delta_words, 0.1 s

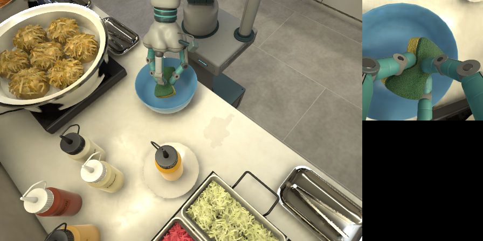R -79 551 399, -11 90 -42, -95 -22 -23, 18, tips 0 -22 179, 7 4 173, -20 17 178. Camera 658, -4 90 42, 100 5 0

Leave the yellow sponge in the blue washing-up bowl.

R left 1 down 29 near 4 tipaway 0 close 15t500509495i500499500m509489494
